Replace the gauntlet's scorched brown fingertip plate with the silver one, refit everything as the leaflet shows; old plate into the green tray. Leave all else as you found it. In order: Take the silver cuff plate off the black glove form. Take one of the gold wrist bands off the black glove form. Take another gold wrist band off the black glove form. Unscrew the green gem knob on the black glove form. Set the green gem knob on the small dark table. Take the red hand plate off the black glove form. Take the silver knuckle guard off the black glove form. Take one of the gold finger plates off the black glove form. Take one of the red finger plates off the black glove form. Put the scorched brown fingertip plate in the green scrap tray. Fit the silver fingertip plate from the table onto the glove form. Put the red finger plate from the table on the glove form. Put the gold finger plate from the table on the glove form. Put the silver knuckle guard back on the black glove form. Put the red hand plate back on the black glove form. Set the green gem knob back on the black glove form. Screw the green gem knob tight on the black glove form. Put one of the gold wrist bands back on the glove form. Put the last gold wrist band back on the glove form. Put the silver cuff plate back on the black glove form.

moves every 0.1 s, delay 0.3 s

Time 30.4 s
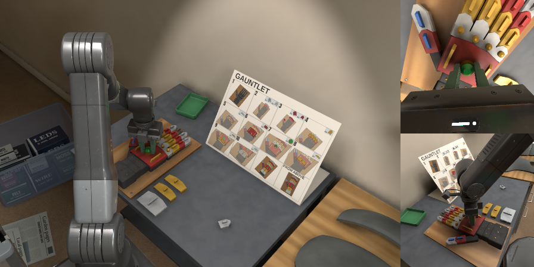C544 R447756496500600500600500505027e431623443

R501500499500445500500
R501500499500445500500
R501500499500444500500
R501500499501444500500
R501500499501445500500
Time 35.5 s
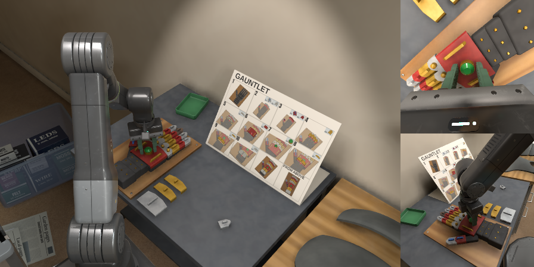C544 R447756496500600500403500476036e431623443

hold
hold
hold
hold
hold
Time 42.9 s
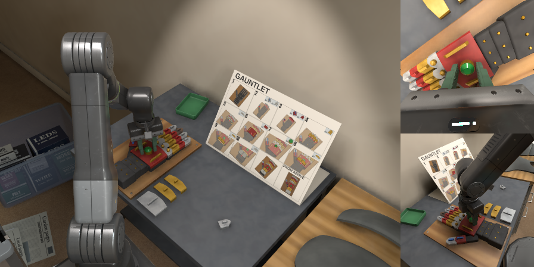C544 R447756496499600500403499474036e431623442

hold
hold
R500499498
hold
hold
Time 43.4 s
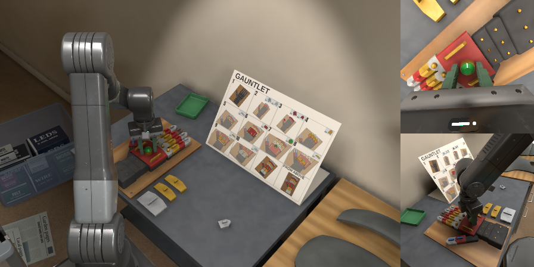C544 R447756496499600500403499476028e431623443

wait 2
R501499499501477499500
R501499499501454499500
R501499499501445500500
R501499499501444500500
R501499499501443499500
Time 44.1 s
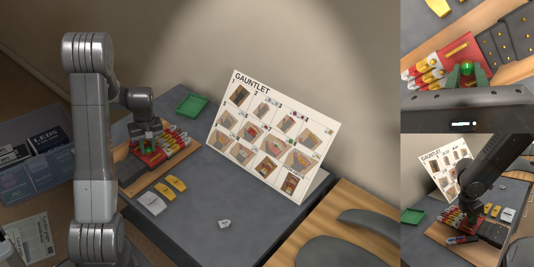C544 R447756496499600500416499446027e431623443

R501499499501443499500
R501499499501444500500
R501499499501444500500
R501499499501444500500
R501499499501444500500
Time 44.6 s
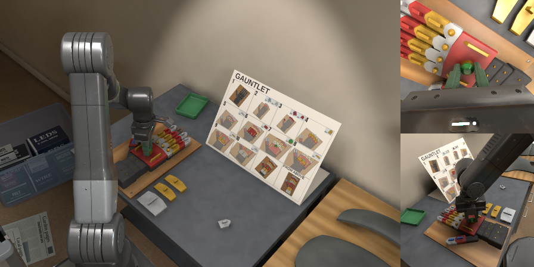C544 R447756496500600500504500400027e431623443

R501499499501444500500
R501499499501443500500
R501499499501443500500
R501499499501444500500
R501499499500444500500
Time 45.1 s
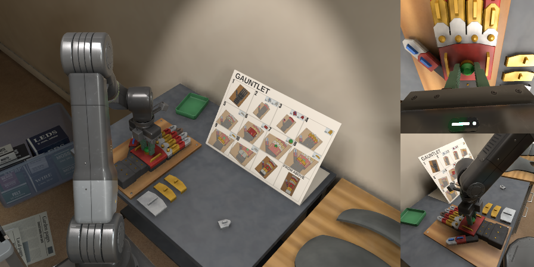C544 R447756496500600500589500453027e431623442

R501499499500444500500
R501499499500444500500
R501499499500444500500
R501499499500444500500
R500499499500444500500
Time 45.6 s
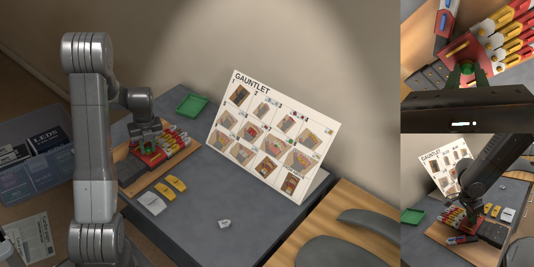C544 R447756496500600500585500553027e431623442

R500499499500444500500
R500499499500444500500
R501499499500444500500
R501499499501445500500
R501499499501445500500
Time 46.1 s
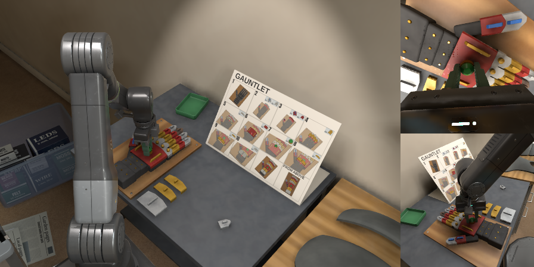C544 R447756496500600500497500600027e431623442

R500500499500444500500
R500500499500444500500
R500500499501448500510
R501500499500468500509
R501500499500489500500
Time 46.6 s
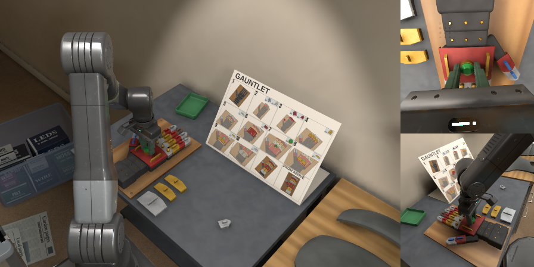C544 R447756496500600500412500547027e431623442

hold
hold
hold
hold
hold
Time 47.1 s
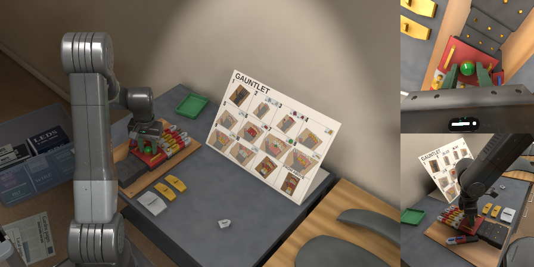C544 R447756496500600500402500521036e431623442

R500499499500523500500
R500499499500546501500
R500499499500555501500
R500499499500555500500
R500499499500555499500
R500499498500555500500
R500499498500556500500
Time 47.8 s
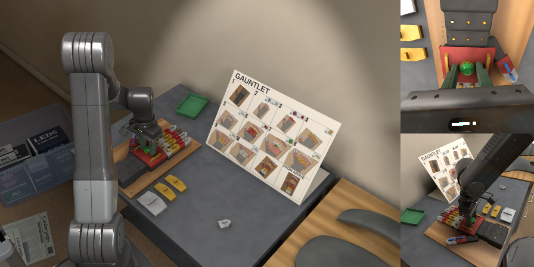C544 R447756496499600500435499576036e431623442

R501499499500556500500
R500499499500555500500
R500499499500555501500
R500499499500556501500
R500499499500556500500
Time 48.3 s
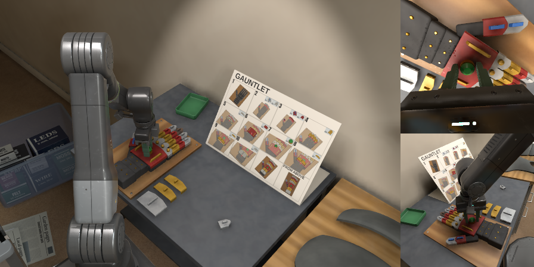C544 R447755496500600500532500595036e431623442

R500499499499555500500
R500499499499555500500
R501500499500556500500
R500500499500556500500
R500499498500555500500
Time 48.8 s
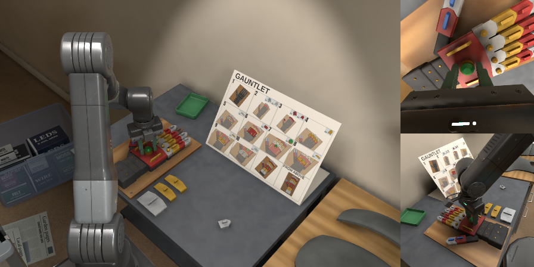C544 R447755496500600500598500520036e431623442

R500499499500555500500
R500499499500556500500
R501499499500556500500
R501499499500555500500
R500499499500555500500
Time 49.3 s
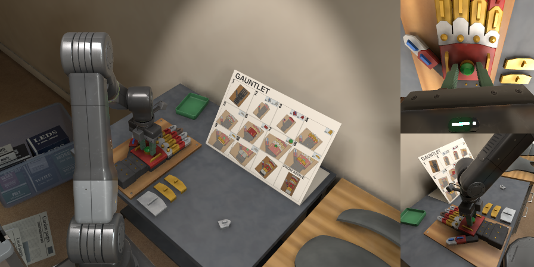C544 R447755496500600500567500426036e431623442

R500499499500555500500
R500499499500556500500
R500499498501556500500
R500499498501555500500
R500499499500555500500
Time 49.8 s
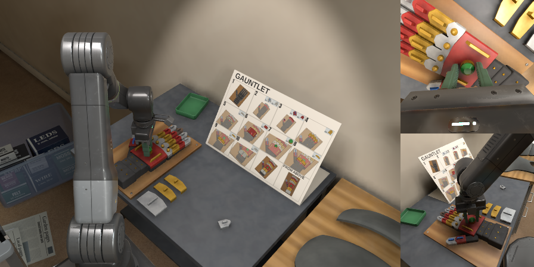C544 R447755496500600499470499405036e431623442

R500500500500552500500
R500500499500532500500
R500499498500512500500
R501499499500502500500
R501499499500500500464
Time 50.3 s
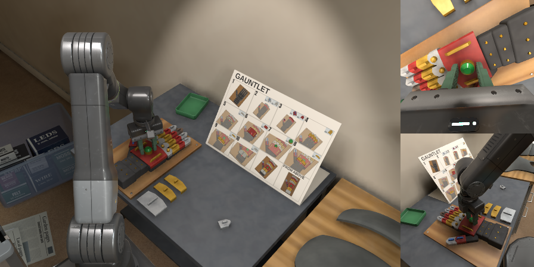C544 R447755496500600500406500466036e431623442

hold
hold
hold
hold
hold
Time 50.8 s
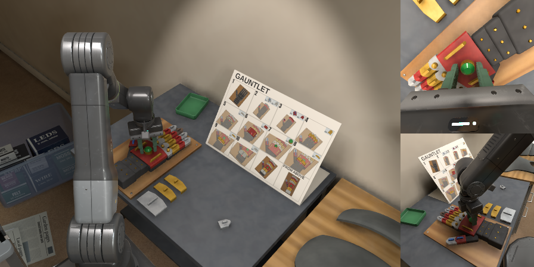C544 R447755496500600500403500477030e431623442

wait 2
R500499499500478500500
R500499499500457500500
R501499499501450500500
R501499499501450500500
R501499499500450500500
R501499499500449500500
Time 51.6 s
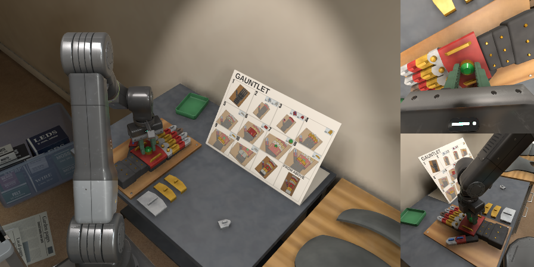C544 R447755496500600500420500440029e431623442

R501500499501449500500
R501500499501450500500
R501500499501450500500
R501500499501449499500
R501500499501449499500
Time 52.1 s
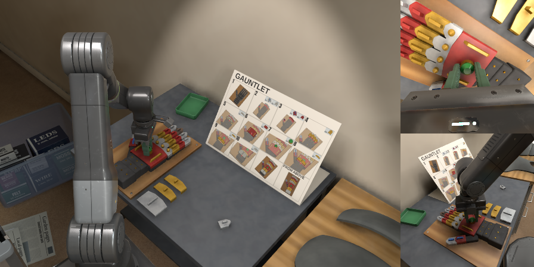C544 R447755496499600500502500400029e431623442

R500500499501449500500
R500500499500450500500
R501500499500450500500
R501500499500449500500
R501500499500449500500
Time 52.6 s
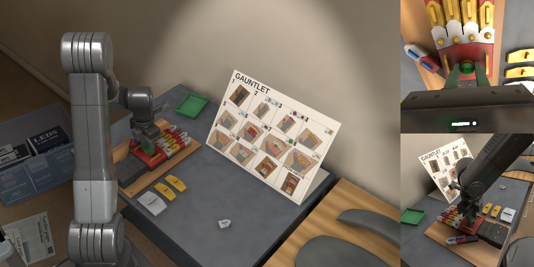C544 R447755496500600500583500444029e431623442

R501500499500450500500
R501500499501450500500
R500500499501449500500
R500500499500453500500
R500498499500471500500
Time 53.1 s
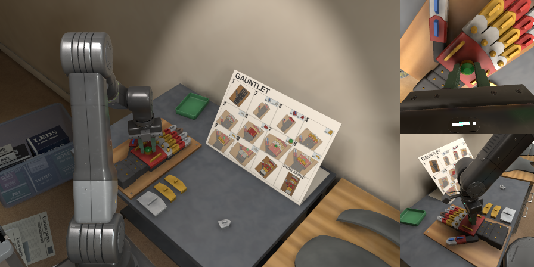C544 R447755496500600500594500534029e431623442

R501497499500489500500
R501497499
hold
hold
R501493498500502500500
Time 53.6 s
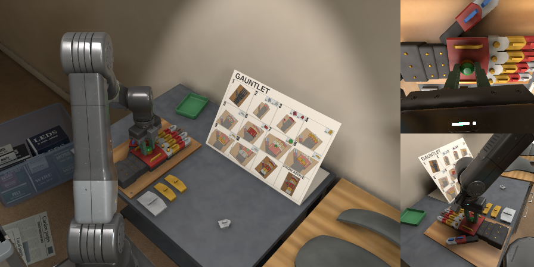C544 R447755496500600500562500578029e431623442

R504488494500505500500
R513488483500510500500
R522494472500515500500
R528501466500518500500
R530508463500519500500
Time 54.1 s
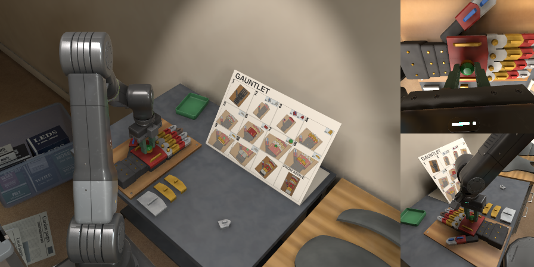C544 R448751494500600500566500575029e432620438

R531511463500519499500
R531511463500519499500
R530511463500518500500
R530512463500519500500
R530513463499519499500
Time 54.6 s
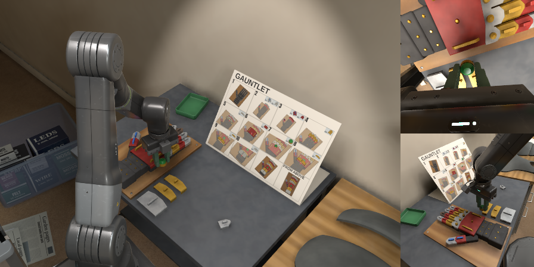C544 R462754478499600500586500552029e439618433

R528515465499519499500
R524519469500517500500
R520521475500515500500
R512518485500510499500
R504512495500505499511
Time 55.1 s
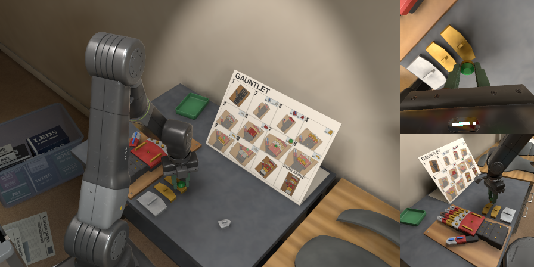C544 R480762457499600500599501515029e453620432

R500505499
hold
hold
hold
hold
